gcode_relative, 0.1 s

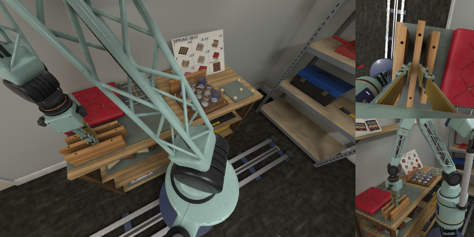R 539 108 93, 0 0 -100, 84 -53 0, 21. Base. Head -58 54. Camera 19 148 687, 31 -50 -81, -85 -53 0

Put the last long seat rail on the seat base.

G91 G1 X0.0 Y0.1 Z10.3 A0.0 B0.0 C0.0 S10.5
